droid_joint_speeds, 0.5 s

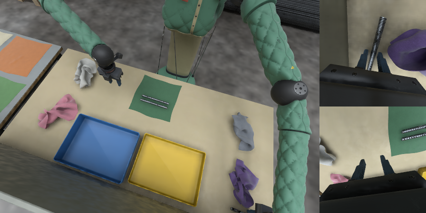R joints 90 60 -101 123 83 -81 64, 636 -269 146, 0 0 -100, 1 100 0, 44. L joints 76 34 -87 31 89 -71 -96, 1041 588 15, 11 0 -99, -99 3 -11, 27. Torso joints 719. Base. Camera 988 83 847, -39 -9 -92, -31 95 4

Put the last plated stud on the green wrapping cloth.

[0.00, 0.00, 0.00, 0.00, 0.00, 0.00, 0.00, 0.60, 0.00, 0.01, 0.00, 0.02, -0.01, 0.01, 0.01, 1.00, 0.000, 0.000, 0.000, 0.000]
